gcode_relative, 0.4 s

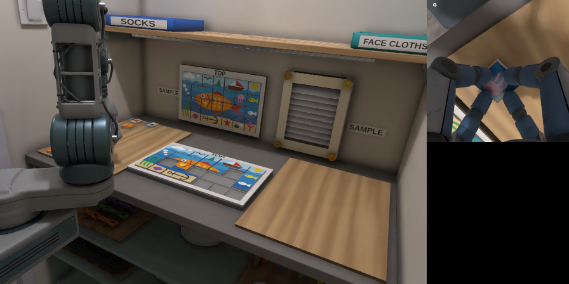R 388 60 61, 0 1 -100, 98 19 0, 28, tips 0 -24 155, 23 0 155, 0 23 155, -24 0 155. Base. Camera -266 -631 455, 84 40 -37, 45 -89 6

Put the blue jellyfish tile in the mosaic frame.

G91 G1 X35.7 Y-105.9 Z-0.2 A0.1 B0.0 C19.4 S13.0
